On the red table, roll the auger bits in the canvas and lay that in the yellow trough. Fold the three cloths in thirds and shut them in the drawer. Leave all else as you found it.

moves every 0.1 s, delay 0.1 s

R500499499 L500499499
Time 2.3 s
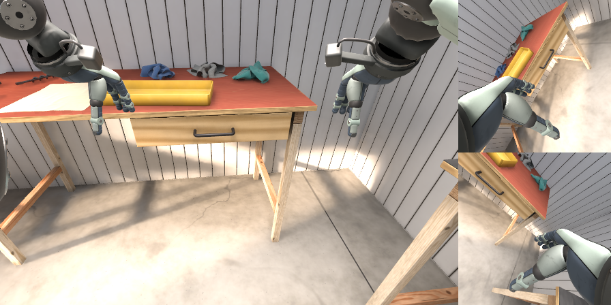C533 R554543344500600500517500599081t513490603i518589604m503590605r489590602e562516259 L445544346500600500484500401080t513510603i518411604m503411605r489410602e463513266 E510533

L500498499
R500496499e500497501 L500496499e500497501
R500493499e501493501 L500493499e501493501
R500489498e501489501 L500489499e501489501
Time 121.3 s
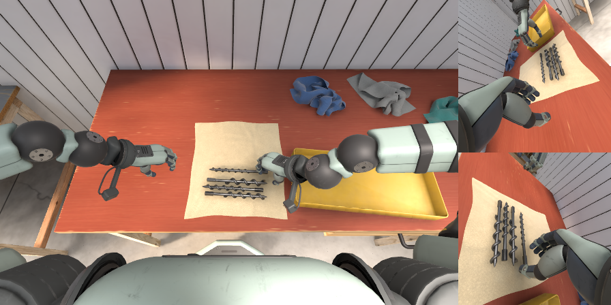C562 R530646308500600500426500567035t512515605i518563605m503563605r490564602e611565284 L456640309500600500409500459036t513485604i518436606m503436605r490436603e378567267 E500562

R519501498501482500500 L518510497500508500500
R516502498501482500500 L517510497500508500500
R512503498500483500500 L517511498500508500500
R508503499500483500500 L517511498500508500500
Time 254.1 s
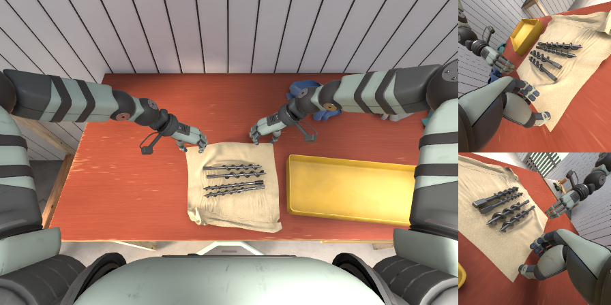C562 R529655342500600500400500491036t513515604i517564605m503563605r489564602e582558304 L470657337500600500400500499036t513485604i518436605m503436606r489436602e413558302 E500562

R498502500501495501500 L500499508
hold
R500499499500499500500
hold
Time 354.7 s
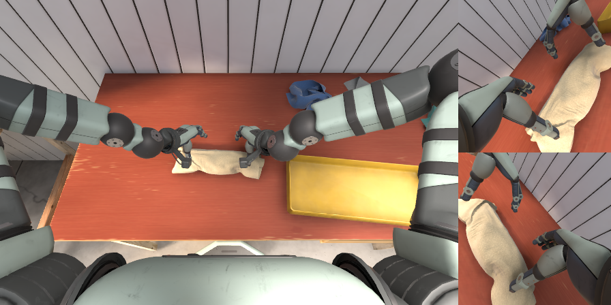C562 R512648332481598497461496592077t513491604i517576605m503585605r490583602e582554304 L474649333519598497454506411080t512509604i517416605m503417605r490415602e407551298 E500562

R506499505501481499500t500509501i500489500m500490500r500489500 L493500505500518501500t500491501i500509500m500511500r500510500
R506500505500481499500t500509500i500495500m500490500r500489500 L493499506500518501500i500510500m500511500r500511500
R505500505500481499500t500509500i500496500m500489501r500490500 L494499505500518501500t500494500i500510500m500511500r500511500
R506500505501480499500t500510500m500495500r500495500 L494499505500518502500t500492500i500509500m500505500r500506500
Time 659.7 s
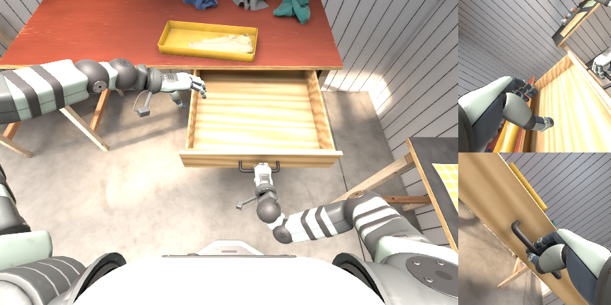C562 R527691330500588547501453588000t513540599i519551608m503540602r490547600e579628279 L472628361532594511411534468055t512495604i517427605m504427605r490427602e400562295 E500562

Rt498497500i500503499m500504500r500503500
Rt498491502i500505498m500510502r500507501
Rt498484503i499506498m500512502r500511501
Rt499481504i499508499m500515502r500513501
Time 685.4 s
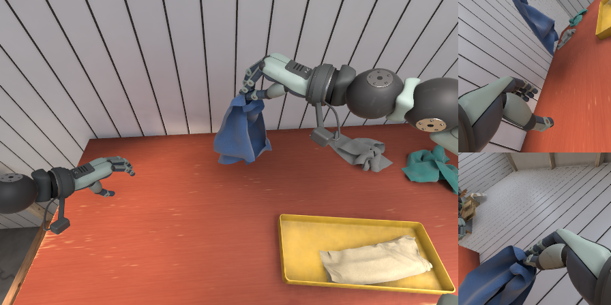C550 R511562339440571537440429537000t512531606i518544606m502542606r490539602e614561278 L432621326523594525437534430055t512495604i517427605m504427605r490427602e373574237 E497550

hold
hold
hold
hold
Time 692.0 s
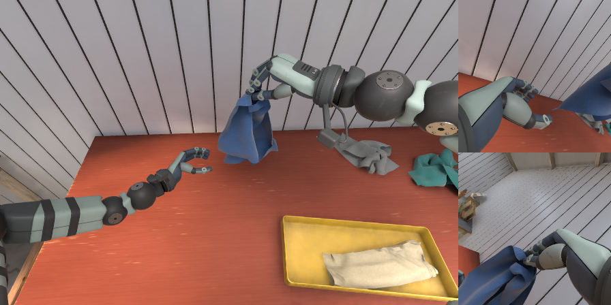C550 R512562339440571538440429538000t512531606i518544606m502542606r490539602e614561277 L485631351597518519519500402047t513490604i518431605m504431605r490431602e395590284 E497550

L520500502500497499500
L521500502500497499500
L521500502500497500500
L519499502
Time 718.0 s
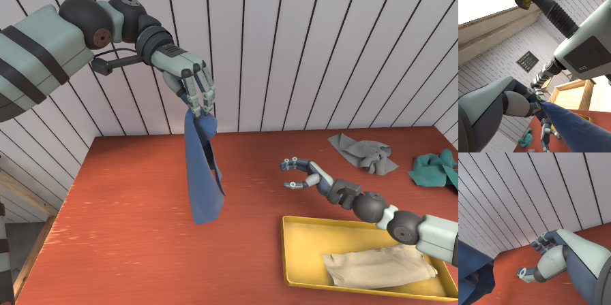C550 R537622333402518504504500600050t513508604i517570605m504571605r489571602e623583259 L487562324537585462431553550000t510464604i518463604m503459605r490462602e416545293 E497550

hold
hold
hold
hold
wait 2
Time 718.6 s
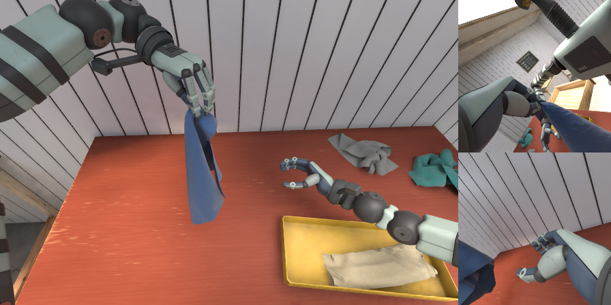C550 R537622333402518504504500600050t513508604i517570605m504571605r489571602e623583259 L487562324537585462431553550000t510464604i518463604m503459605r490462602e416545293 E497550

hold
R498499500t500502500i500499500m500499500r500499500 L499500500500498500500
R497498501t500504500i500498500r500498500 L498500502500495500500
R495497501t500512499i500493500m500497500 L498499504500493500500
R494496501t500501500i500499500m500499500 L498499506501491500500
R494496501m500499500r500499500 L498499507501490499500
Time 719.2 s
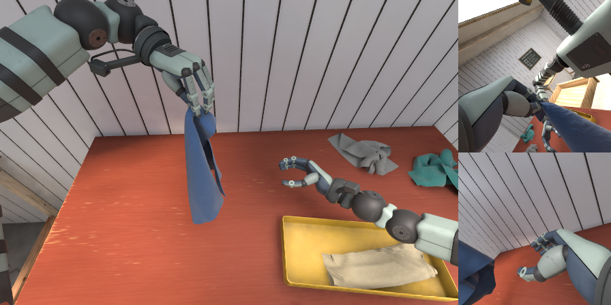C550 R536621334402517504504500600040t513515604i517566605m504569605r489569602e623583260 L486562326540585465427552544000t510464604i518463604m503459605r490462602e414545292 E497550

R495496502i500502500 L498499507500490499500
R495496502 L498499506500490500500
R495497502 L498499506500490500500
R494497501 L499499506500490500500
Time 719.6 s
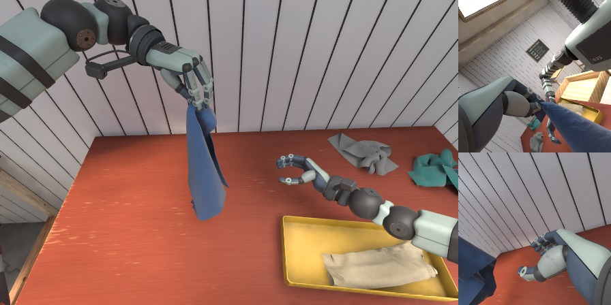C550 R534620335402518504504500600045t513511604i517568605m504569605r489569602e622583261 L486562329545585472422552533000t510464604i518462604m503459605r490462602e410547291 E497550

R494496501 L499500507500490500500
R495496501500501500500 L498499507500489500500
R495496502 L498499507501489499500
R494496502 L498499506501490499500m502513492
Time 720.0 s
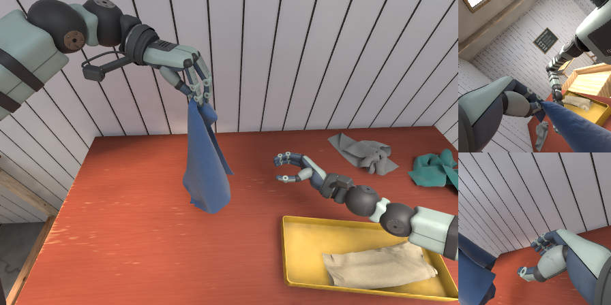C550 R532619336402518505505500600045t513511604i517568605m504569605r489569602e622584263 L486561333549585479418553521000t510464604i518462604m503459606r490462602e407548289 E497550

R494496502 L499500506500490500500
R495497501 L499500507500490500500
R495497501 L499499507500489500500
R495496501 L499499506500489500500
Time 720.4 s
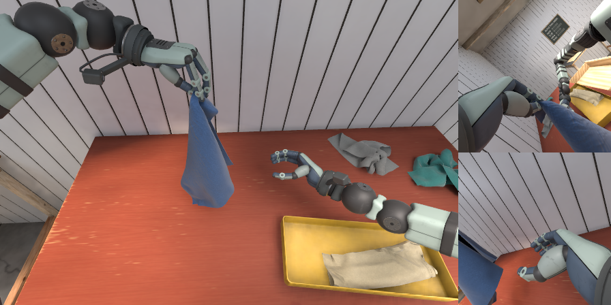C550 R530618337402518505505500600045t513511604i517568605m504569605r489569602e621584264 L486562337551585486416553509000t510464604i518461604m503459606r490462602e404549288 E497550

R495496502 L499499506500490500500
R495496502 L499499506500490499500
R495497502 L499499507500490499500
R495497501 L499499506501490500500e497505499
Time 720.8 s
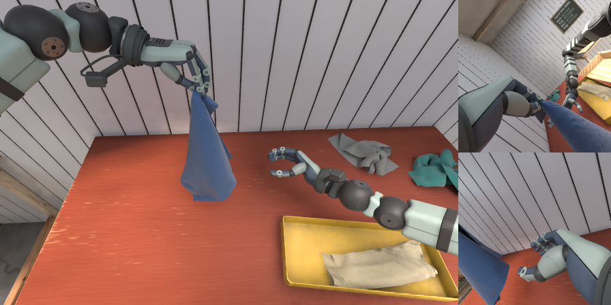C550 R529616338402518505505500600045t513511604i517568605m504569605r489569602e620584266 L486562340553584494415553496000t510464604i518461604m503459605r490462602e401550286 E497550

R496497501 L499499505501492500500
R497497500 L499499504500493500500
R497498500 L499500502500495500500
L499500500
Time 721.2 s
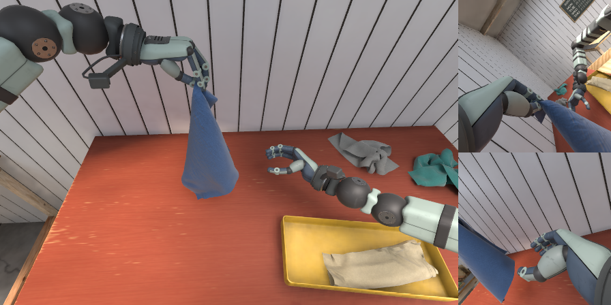C550 R527615339402518505505500600045t513511604i517568605m504569605r489569602e620583267 L486561343553585500416553487000t510464604i518461604m503459605r490462602e400551285 E497550

R499499499
hold
hold
hold
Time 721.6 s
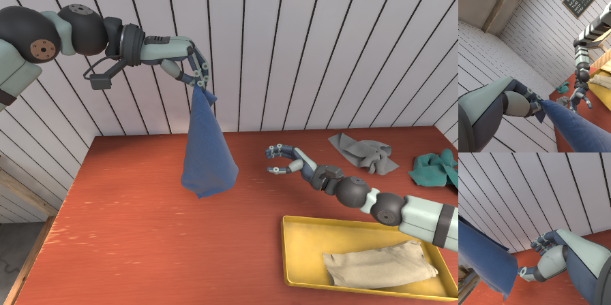C550 R527615339402518505505500600045t513511604i517568605m504569605r489569602e620583267 L486561343553585501416553487000t510464604i518461604m503459605r490462602e400551285 E497550

hold
hold
hold
hold
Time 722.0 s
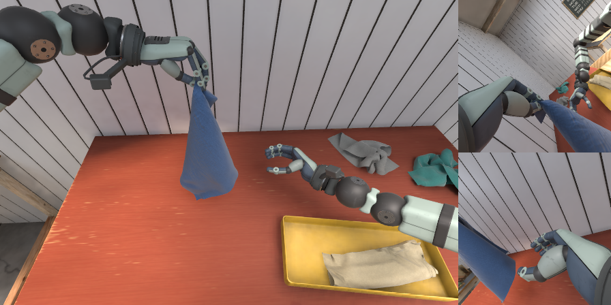C550 R527615339402518505505500600045t513511604i517568605m504569605r489569602e620583267 L486561343553585501416553487000t510464604i518461604m503459605r490462602e400551285 E497550

hold
hold
hold
hold
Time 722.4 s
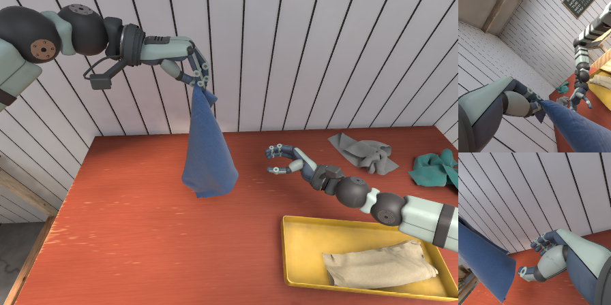C550 R527615339402518505505500600045t513511604i517568605m504569605r489569602e620583267 L486561343553585501416553487000t510464604i518461604m503459605r490462602e400551285 E497550

hold
hold
hold
hold
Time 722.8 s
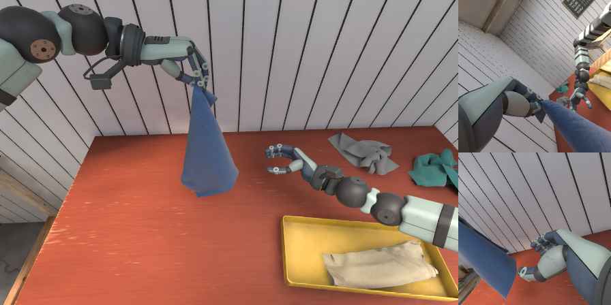C550 R527615339402518505505500600045t513511604i517568605m504569605r489569602e620583267 L486561343553585501416553487000t510464604i518461604m503459605r490462602e400551285 E497550

hold
hold
hold
hold
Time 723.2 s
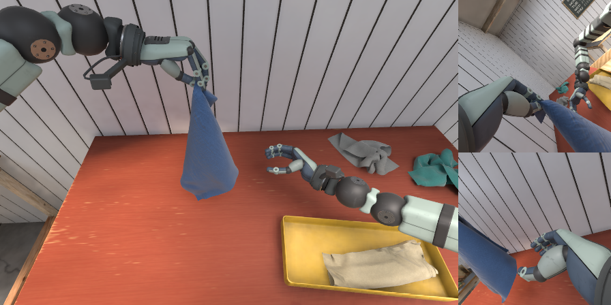C550 R527615339402518505505500600045t513511604i517568605m504569605r489569602e620583267 L486561343553585501416553487000t510464604i518461604m503459605r490462602e400551285 E497550

hold
hold
hold
hold
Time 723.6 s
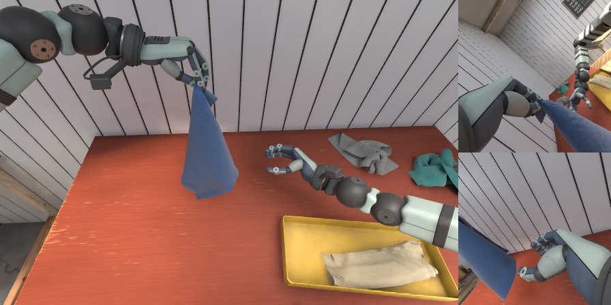C550 R527615339402518505505500600045t513511604i517568605m504569605r489569602e620583267 L486561343553585501416553487000t510464604i518461604m503459605r490462602e400551285 E497550

hold
hold
hold
hold
R497499504500497501500t500503500i500497500m500497500r500497500
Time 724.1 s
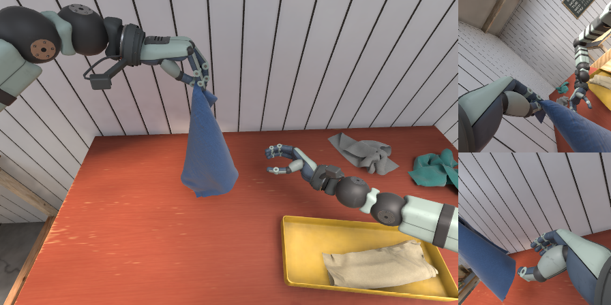C550 R527615339402518505505500600045t513511604i517568605m504569605r489569602e620583267 L486561343553585501416553487000t510464604i518461604m503459605r490462602e400551285 E497550

R494498510500493501500t500501500i500499500m499500500r500495500
R490497516500489500500t501511499i500494500m500497500r500496500
R488497520501486500500t500501500i500499500m500499500r500499500
R487497521501485500500t500502500i500498500r500499500e483503528
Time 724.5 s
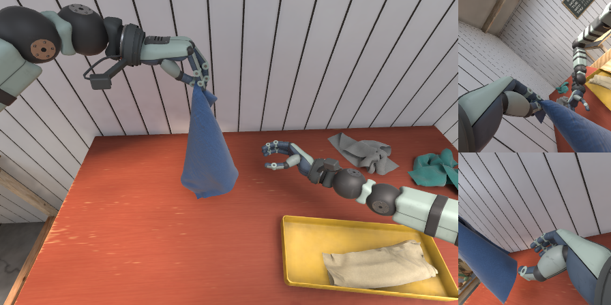C550 R524615344402517493493500600037t513516604i517565605m503567605r489565602e616584275 L486561343553585501416553487000t510464604i518461604m503459605r490462602e400551285 E497550

R487497521500485500500t501515497i500490498m500494499e480504529
R487497521500485500500t500499500i500499500m500499500e477504530
R486496521500485500500m500498500
R487497519500486500500
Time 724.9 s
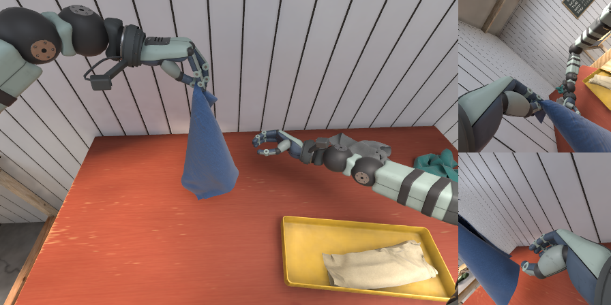C550 R519614352406517472471500596028t513521603i517560605m503564605r489564602e607585287 L486562343553585501416553487000t510463604i518461604m503459605r490462602e400551285 E497550

R489496517500488500500
R491497513501491499500
R494498509501493500500
R497499503500496500500
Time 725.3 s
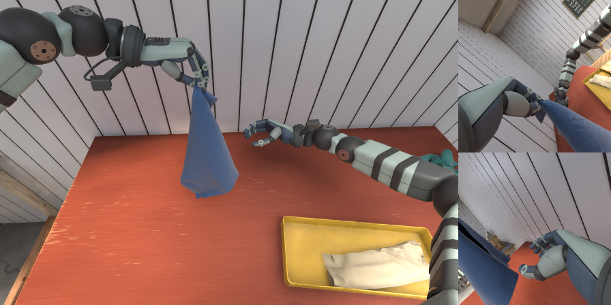C550 R515613359411517457456500590036t513515604i517563605m503563605r489564602e598586295 L486562343553585501416553487000t510463604i518461604m503459605r490462602e400551285 E497550

R499499500
hold
hold
hold
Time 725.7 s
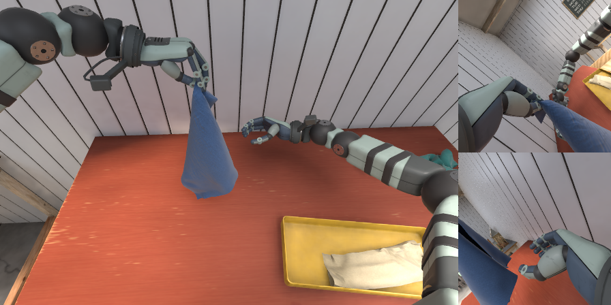C550 R515613360412517455454500589036t513515604i517563605m503563605r489564602e597586296 L486562343553585501416553487000t510463604i518461604m503459605r490462602e400551285 E497550

L500499499
hold
hold
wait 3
R500498496500502500500 L500500499500501500500
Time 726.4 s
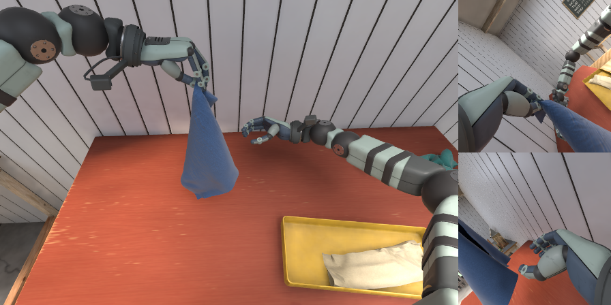C550 R515613360412517455454500589036t513515604i517563605m503563605r489564602e598586296 L486562343553585501416553487000t510463604i518461604m503459605r490462602e400551285 E497550

R500497493500503500500 L500500499500503500500
R501495491500505500500 L500499498500505500500
R501495490501506500500 L500499498500506500500
R501494489500507500500 L500499499500507500500
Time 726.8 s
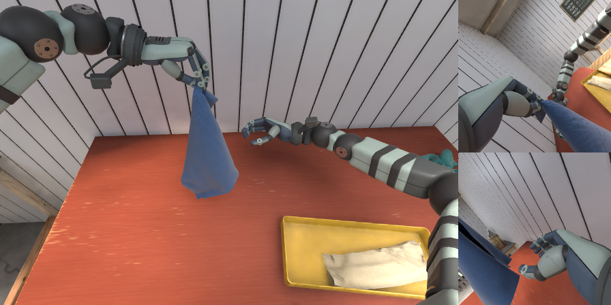C550 R515612358410517460459500591036t513515604i517563605m503563605r489564602e602585292 L486561343553584498416553491000t510463604i518461604m503459605r490462602e402550286 E497550

R501494488500507500500 L500499500500507500500
R501494488500507500500 L500499500500507500500
R500494489500507500500 L500500499499507500500
R500494488500507500500 L500500499500507500500
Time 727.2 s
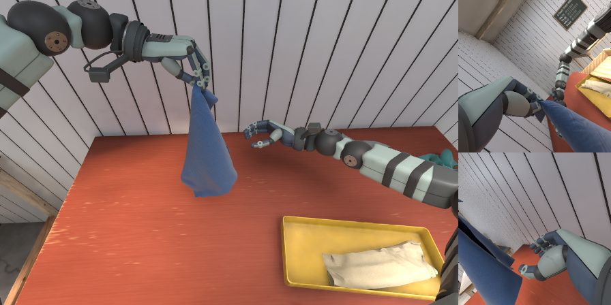C550 R515610354406517469468500595036t513515604i517563605m503563605r489564602e607583287 L486561343553585492415553499000t510463604i518461604m503459605r490462602e406549289 E497550

R500494488500507499500 L500499499500507500500
R501495489500507499500 L500499499500506500500
R501495490500506500500 L500499498500506500500
R500496492500505500500 L500500499500505500500
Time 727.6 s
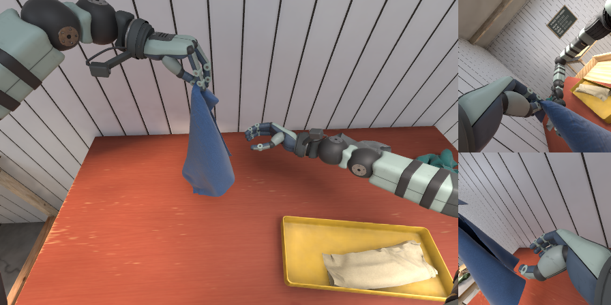C550 R515608350404518479478500598036t513515604i517563605m503563605r489564602e611582283 L486561343552584487416553507000t510463604i518462604m503459605r490462602e410548291 E497550

R499497494500503500500 L500500499500503500500
hold
hold
hold
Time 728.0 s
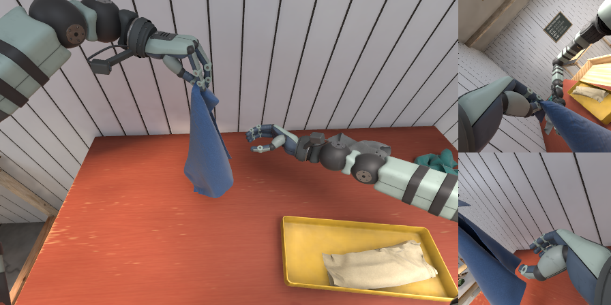C550 R515607348403517482482500598036t513515604i517563605m503563605r489564602e612582281 L486562343551584485416553511000t510463604i518462604m503459605r490462602e411548291 E497550

hold
hold
hold
hold
hold
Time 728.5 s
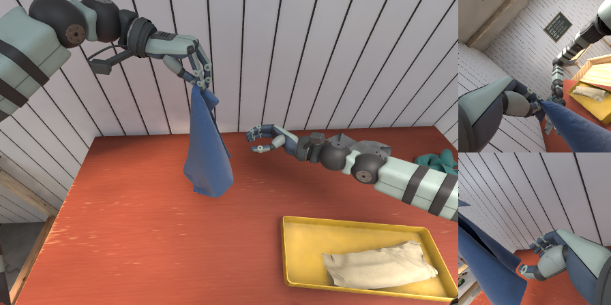C550 R515607348403517482482500598036t513515604i517563605m503563605r489564602e612582281 L486562343551584485416553511000t510463604i518462604m503459605r490462602e411548291 E497550

hold
hold
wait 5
R498496498500501500500
R495492498500502500500
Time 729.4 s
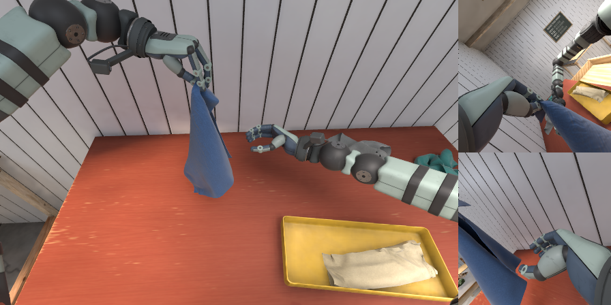C550 R515607348403517482482500598036t513515604i517563605m503563605r489564602e612582281 L486562343551584485416553511000t510463604i518462604m503459605r490462602e411548291 E497550

R492488498501503500500
R490486498501503500500
R489485498500503500500
R489485498500503500500
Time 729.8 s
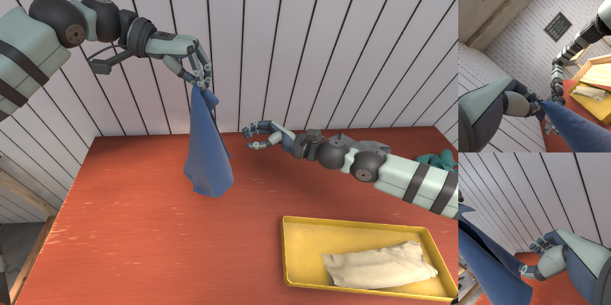C550 R512602348402517487487500599036t513515604i517563605m503563605r489564602e612580282 L486562343551584485416553511000t510463604i518462604m503459605r490462602e411548291 E497550

R489485497500502500500
R489485497500502500500
R489485497500503500500
R489485498500503500500
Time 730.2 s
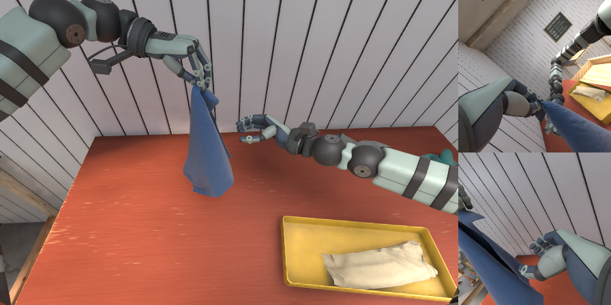C550 R507596348402517490490500600036t513515604i517563605m503563605r489564602e611578284 L486562343551584485416553511000t510463604i518462604m503459605r490462602e411548291 E497550

R489485498500503500500
R489485498500503500500e495498506
R488486498500503500500
R488487498500503500500
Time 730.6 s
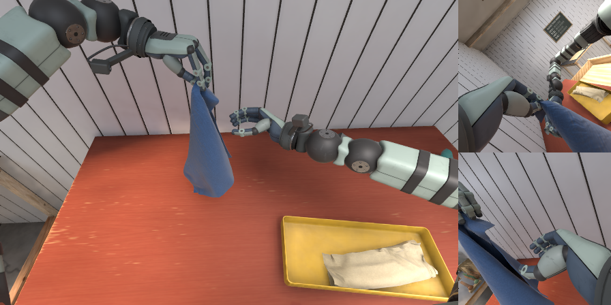C550 R503590348402517494494500600036t513515604i517563605m503563605r489564602e609576286 L486561343551584485416553511000t510463604i518462604m503459605r490462602e411547291 E497550

R486488498
R484492498
R483495499
R483496499
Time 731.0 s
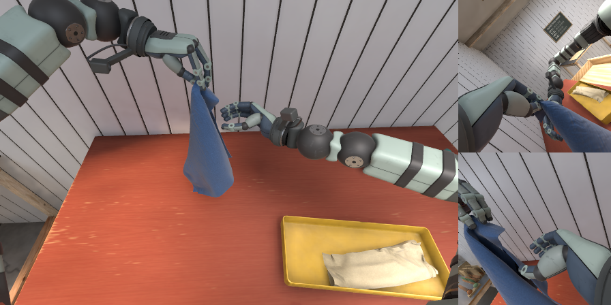C550 R497586348402517496496500600036t513515604i517563605m503563605r489564602e606574290 L486561343551584485416553511000t510463604i518462604m503459605r490462602e411547291 E497550

R484497499
R486497499
R489497499 L500499498
R492498499
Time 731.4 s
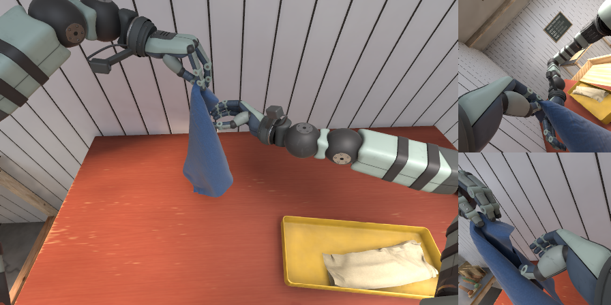C550 R491585348402518496496500600036t513515604i517563605m503563605r489564602e602573293 L486561343551584485416553511000t510463604i518462604m503459605r490462602e411547291 E497550

R496499499
R499499499
hold
hold
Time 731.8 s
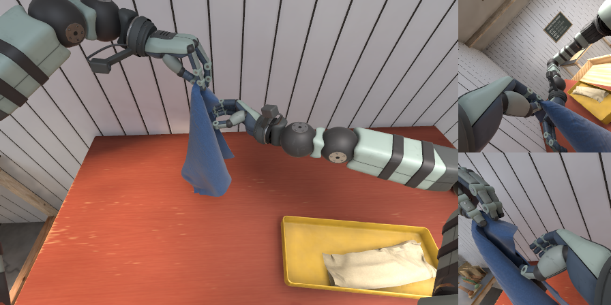C550 R490585348402517496496500600036t513515604i517563605m503563605r489564602e601573294 L486561343551584485416553511000t510463604i518462604m503459605r490462602e411547291 E497550

hold
hold
hold
hold
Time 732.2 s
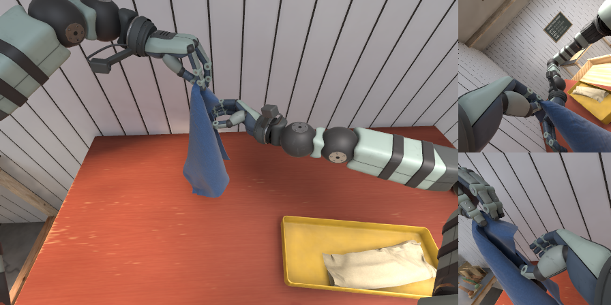C550 R490585348402517496496500600036t513515604i517563605m503563605r489564602e601573294 L486561343551584485416553511000t510463604i518462604m503459605r490462602e411547291 E497550

hold
hold
hold
hold
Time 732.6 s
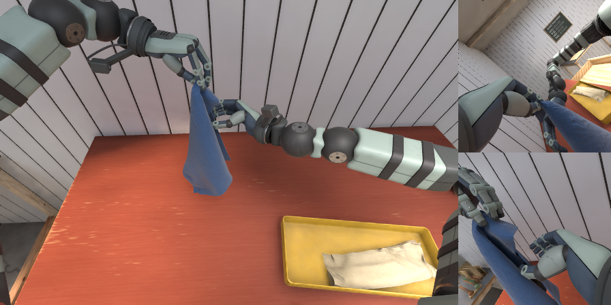C550 R490585348402517496496500600036t513515604i517563605m503563605r489564602e601573294 L486561343551584485416553511000t510463604i518462604m503459605r490462602e411547291 E497550

hold
hold
hold
hold
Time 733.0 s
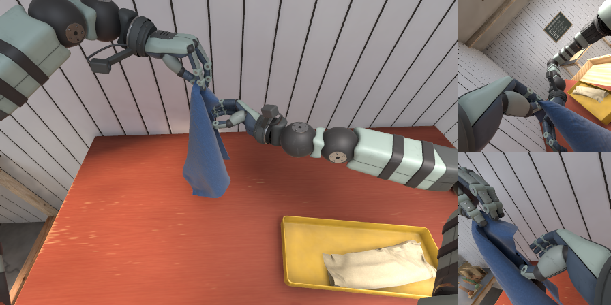C550 R490585348402517496496500600036t513515604i517563605m503563605r489564602e601573294 L486561343551584485416553511000t510463604i518462604m503459605r490462602e411547291 E497550

hold
hold
hold
hold
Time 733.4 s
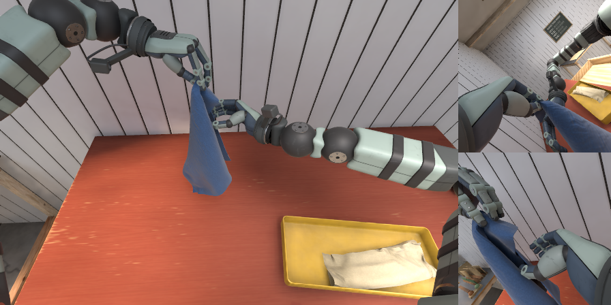C550 R490585348402517496496500600036t513515604i517563605m503563605r489564602e601573294 L486561343551584485416553511000t510463604i518462604m503459605r490462602e411547291 E497550

hold
hold
hold
hold
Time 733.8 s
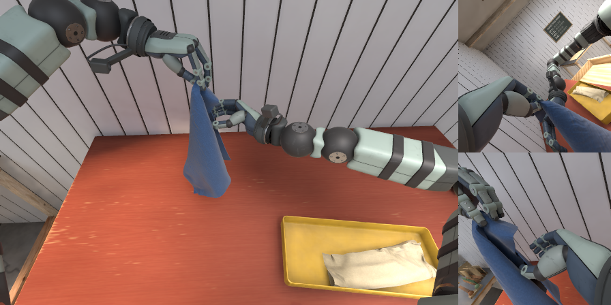C550 R490585348402517496496500600036t513515604i517563605m503563605r489564602e601573294 L486561343551584485416553511000t510463604i518462604m503459605r490462602e411547291 E497550

hold
hold
hold
R500503498
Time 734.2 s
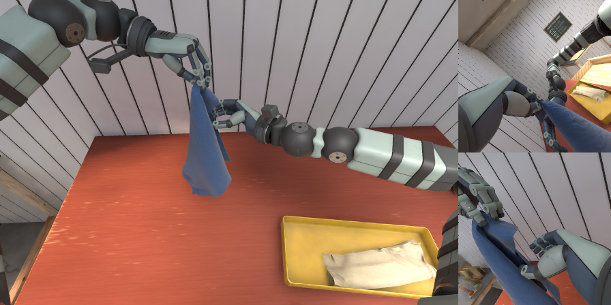C550 R490585348402517496496500600036t513515604i517563605m503563605r489564602e601573294 L486561343551584485416553511000t510463604i518462604m503459605r490462602e411547291 E497550

R501506498
R502510498
R503513498
R504515498
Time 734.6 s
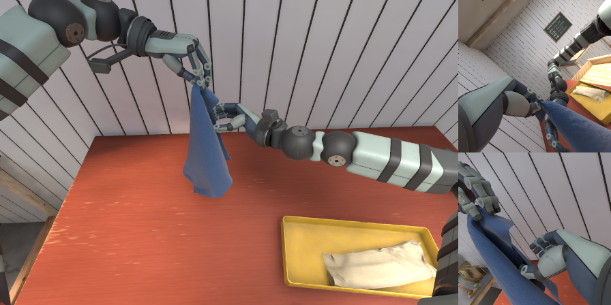C550 R490589347402518496496500600036t513515604i517563605m503563605r489564602e601575294 L486561343551584485416553511000t510463604i518462604m503459605r490462602e411547291 E497550

R504514498
R503514499
R503514498
R503513498
